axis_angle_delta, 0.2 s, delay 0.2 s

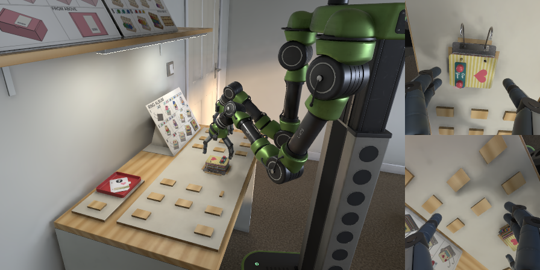R 371 -407 947, 0 0 -100, -64 77 0, 114, tips 0 -66 146, 12 65 147, -12 65 147. L 390 -185 908, 0 0 -100, 96 -28 0, 112, tips 0 65 146, 12 -64 147, -12 -64 147. Base. Camera 404 986 1515, 5 -91 -40, -100 -6 1

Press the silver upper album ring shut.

right position: 0.0 0.0 0.0; gripper: 11.4; thumb: 0.0 -0.1 0.0; index: 0.0 0.1 0.0; middle: 0.0 0.1 0.0
left position: 1.0 4.0 0.1; gripper: 7.5; thumb: 0.0 -2.0 0.0; index: 0.0 2.1 0.0; middle: 0.0 2.1 0.0
base: 0.0 0.0 0.0
